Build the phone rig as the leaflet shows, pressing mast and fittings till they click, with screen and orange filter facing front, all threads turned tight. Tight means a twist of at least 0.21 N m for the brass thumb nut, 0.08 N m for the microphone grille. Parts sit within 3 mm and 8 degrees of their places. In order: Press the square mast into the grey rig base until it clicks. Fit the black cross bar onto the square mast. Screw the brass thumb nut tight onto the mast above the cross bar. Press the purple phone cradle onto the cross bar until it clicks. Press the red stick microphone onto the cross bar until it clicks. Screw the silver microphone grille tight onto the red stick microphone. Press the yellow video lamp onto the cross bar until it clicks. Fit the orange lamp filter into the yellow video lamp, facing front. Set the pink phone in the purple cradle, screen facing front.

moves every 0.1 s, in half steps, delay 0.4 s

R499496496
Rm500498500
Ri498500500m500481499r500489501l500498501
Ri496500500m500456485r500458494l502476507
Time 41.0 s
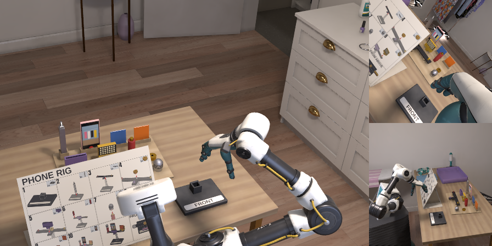C535 R539776584500600500427500568096t515488623i521606624m504606625r487607622l472604602e612777538

Ri495500500m502445462r502437467l506446496
Rm502459456r503449447l507439468
Ri498500500m502482469r502477457l505461455
Rl501489465
Rm500499494r500500496l500500486
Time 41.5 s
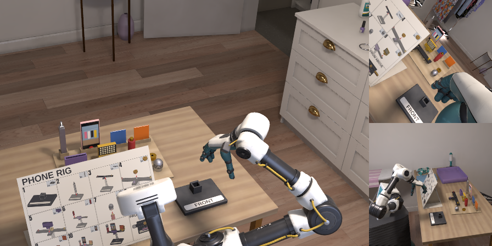C535 R539776584500600500427500568086t515488623i518605624m504572617r487577620l473589608e612777538

Rm500500495r500500498l501500496
R500494496r500500498l501500498
R500488496m500500499r500500498l501500498e504500511
R502480495r500500498e507492512
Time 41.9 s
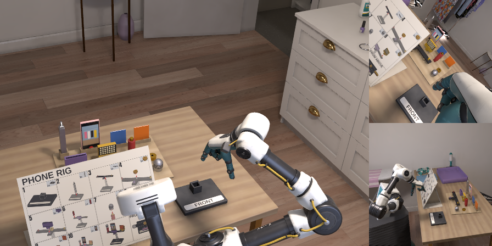C535 R539776584500600500427500568071t515488623i516605624m506543578r490539571l478538564e612777538

R502472495r500500498l500500499e510484515
R500468494503500501500e511478519
R500460494r500501499l500501499e513472523
R500454496r500501499e514464525
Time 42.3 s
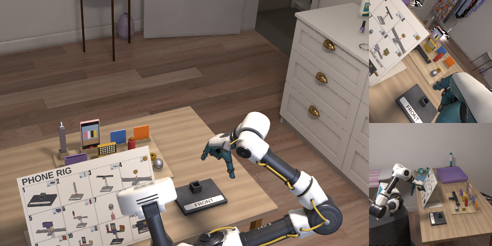C535 R540775584500600500427500568072t515488623i515605624m506543574r490539568l479538561e613777537

R499450496e511452517
R499444496e508442504
R498440494e507438497
R498446494e511450511
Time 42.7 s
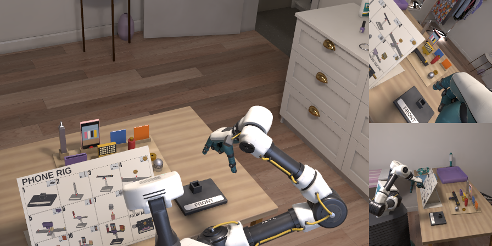C535 R540768584499600501427499568072t515488623i515605624m506543575r490540567l479539560e615771538

R499450496e511456519
R497454499e511462524
R497450499e509454512
R497450497e509452507
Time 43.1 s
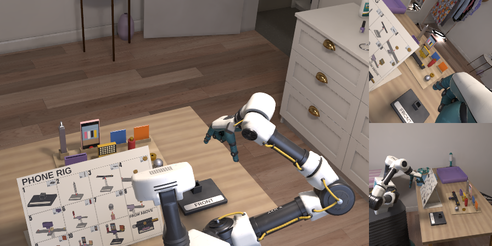C535 R541757583499600501427499568072t515488623i515605624m506543575r490540566l479539560e616757537

R498452494e510460515
R497454497e510464522
R497452499e508458516
R496450500e507452506
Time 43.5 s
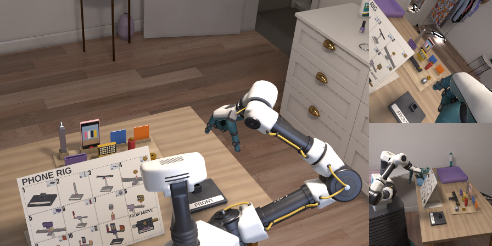C535 R541747584499600501427499568072t515488623i515605624m506543575r490540566l479539560e619746538

R494452496e507456508
R496452495e507456508
R497452497e507458512
R496450500e505454509
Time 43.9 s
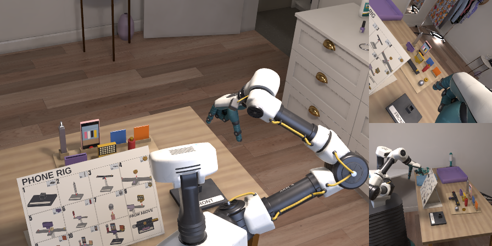C535 R541738583499600501427499568072t515488623i515605624m506543575r490540566l479539560e620735539

R496450500e504450505
R496452500e504454505
R495454498e505458509
R495454498e504456505
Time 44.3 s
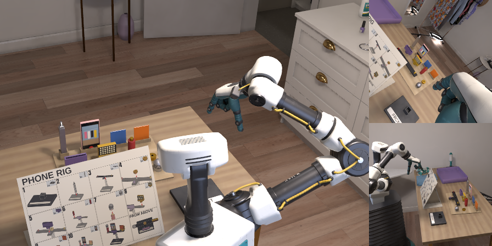C535 R541728583499600501427499568072t515488623i515605624m506543575r490540566l479539560e622723538

R496454500e503456503
R496454500e503456503
R496456500e503460507
R496458500e504462509
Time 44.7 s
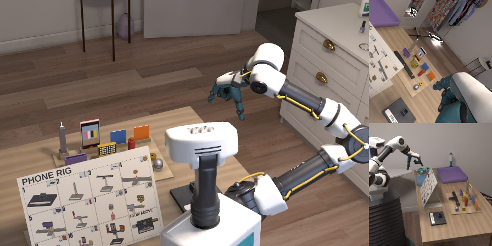C535 R541719583499600501427499568072t515488623i515605624m506543575r490540566l479539560e622711537

R493460498e504464509
R493458498e504464511
R496456500500500500500e504462511
R494456500e502458506
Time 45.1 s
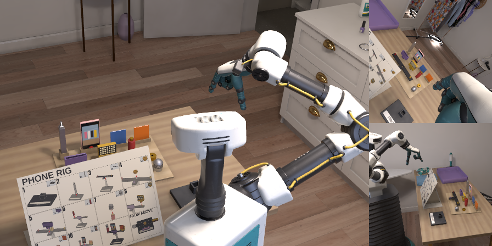C535 R541710584499600501427499568072t515488623i515605624m506543575r490540566l479539560e623700535

R494458500e503462507
R494456500e503462507
R494458500e502466512
R494460500e502466512
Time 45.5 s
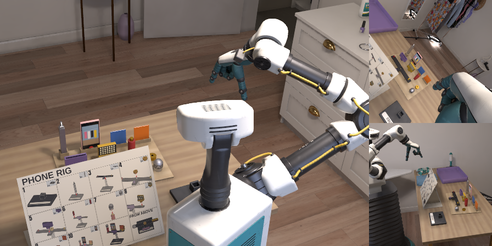C535 R540702584499600501427499568072t515488623i515605624m506543575r490540566l479539560e623691535

R493462498499500498500e503470514
R493456498e502462510
R494450500e502460510
R494450500e502464512
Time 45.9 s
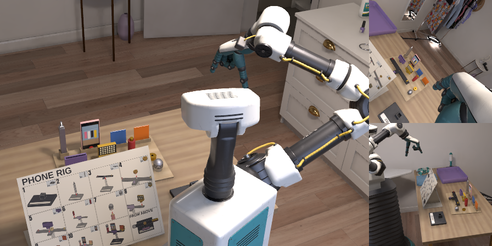C535 R540694584499600501427499568072t515488623i515605624m506543575r490540566l479539560e623681534

R494456500e505472519
R494462500e506482528
R494468500e506492534
R494472500e505494524
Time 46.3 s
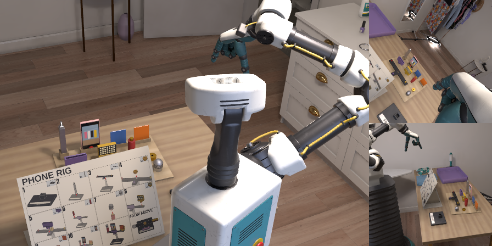C535 R540685584500600501427500568072t515488623i515605624m506543575r490540566l479539560e623670534

R494480500e500494513
R495486498e500498506
R495492498e500504506
hold
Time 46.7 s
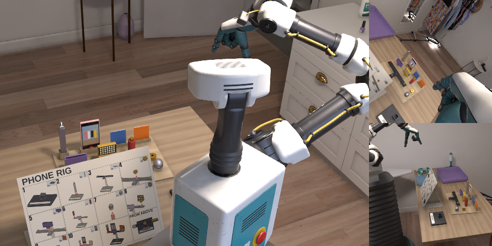C535 R540678584500600500427500568072t515488623i515605624m506543575r490540566l479539560e624664537

hold
hold
R489496506
R484498519501498502500
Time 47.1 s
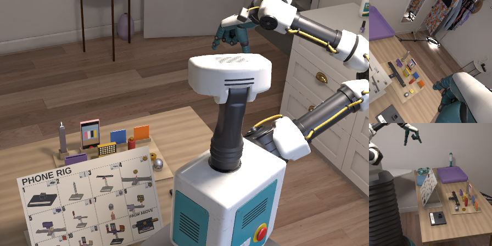C535 R540677584500600501427500568072t515488623i515605624m506543575r490540566l479539560e624662537

R475502535501496502500
R468508551501494504500
R460516564502492506500
R455528579503492507500
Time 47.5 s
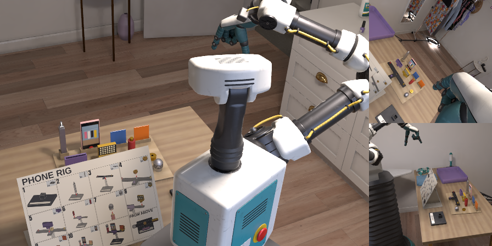C535 R540677585500600501427500568072t515488623i515605624m506543575r490540566l479539560e624662537

R453542590502494506500
R454556599502494506500
R455574602502496506500
R459594603502498506500
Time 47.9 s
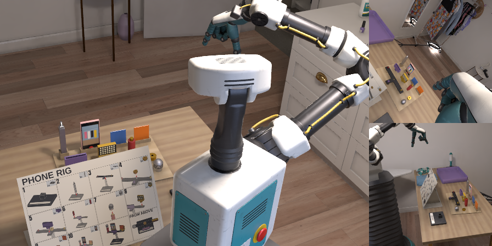C535 R533680596496600501424496564072t515488623i515605624m506543575r490540566l479539560e621664546

R468614604502500506500
R479630598501504504500
R491644589500506500500e478594538
R504650573500506496500e484572519
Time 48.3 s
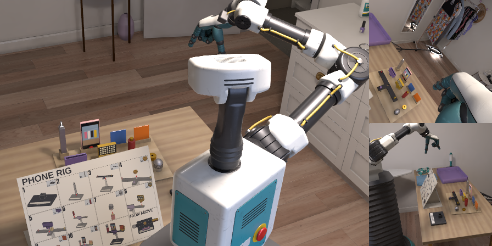C535 R525695617492600501421493562072t515488623i515606624m506543575r490540566l479539560e614673562

R515654558502506493500
R522648543502506493500
R530636529502506493500
R532622518501506491500
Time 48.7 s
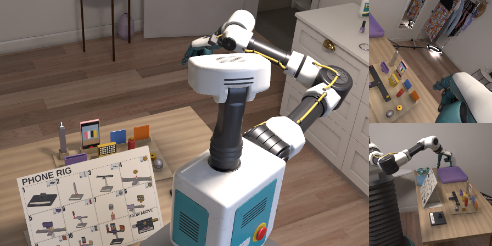C535 R522724637491600500423493563072t515488623i515606624m506543575r490540566l479539560e608694574

R531600508501504491500
R523576500500504494500
R516548498
R507522497
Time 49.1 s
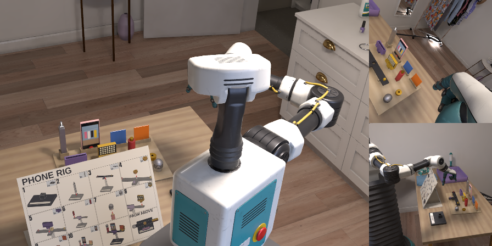C535 R528755646496600500425497566072t515488623i515606624m506543575r490540566l479539560e607709575

hold
hold
hold
hold
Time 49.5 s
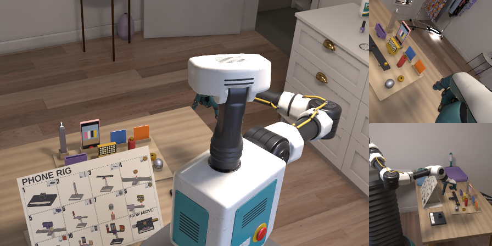C535 R533770647499600500427500568072t515488623i515606624m506543575r490540566l479539560e607719573

hold
R499494496
R498492494
hold
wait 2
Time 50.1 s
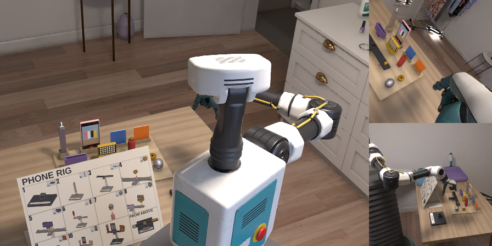C535 R533770647499600500427500568072t515488623i515606624m506543575r490540566l479539560e607719572

R508500516499508498500t500509502i500491502
R518504538499516498500t500512501i500489501
R528508558500524500500t500512501i500487501
R535510570502528499500t500511500i500489500
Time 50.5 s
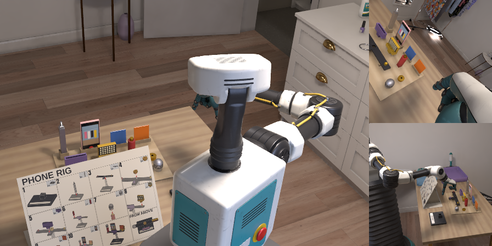C535 R533770646499600500427500568072t515488623i515606624m506543575r490540566l479539560e608716573

R536512572502532499500t500511500i500487500
R533510566500530500500t500511500i500488500
R526508552499524498500t500511500i500489500
R517504534501516497500t500510500i500495500
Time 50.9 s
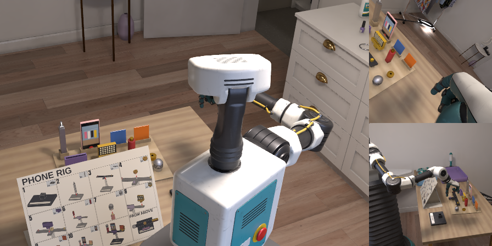C535 R538771656500600500436500577052t515500625i515592625m506543575r490540566l479539560e602729572

R508500516t500502500i500499500
R504496505t500508499i500489498m500500499r500500499l500500499
Rt500502500i500497500m500501500l500500499
Rt501512498i501488498m500500499r500500499
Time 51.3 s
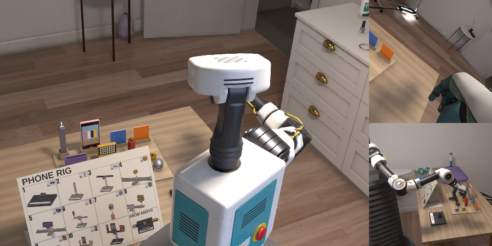C535 R544774669500600499452501588032t515514625i516577626m506543575r490540566l479539560e589740575

R500496496t500499500i500504501m500500501r500500501l500500501
Rr500500501 B500499505
Ri499506501 B501498514
B502497525
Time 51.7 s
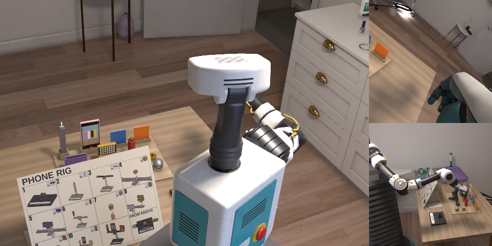C535 R545774671500600500454500589022t515520624i516571625m506544574r490540566l479539559e586741576

B502495534
B502494543
B503493552
B504491560
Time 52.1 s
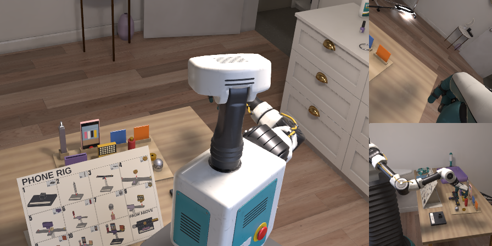C535 R540774671500600500451500587024t515519624i515574626m506543575r490540567l478539560e584741577

B504490566
B505490572
B505490577
B505489580
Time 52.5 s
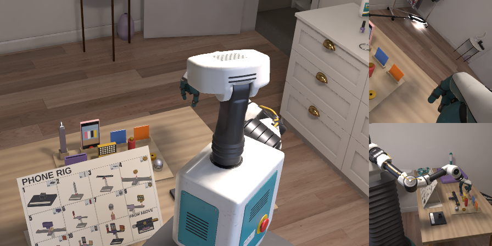C535 R513774674500600500440500580025t515519624i515574626m506543575r490540567l478539560e572741586

B505489580
B505489580
B505489579
B505489579
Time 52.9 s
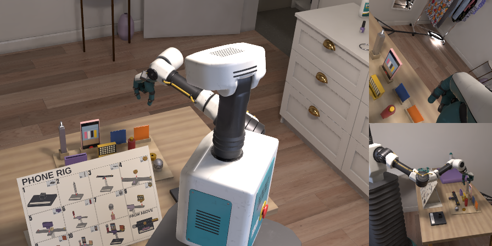C535 R471774671500600500424500565025t515519624i515574626m506543575r490540567l478539560e549741598

B505490574
B504490569
B504491563
B504492557
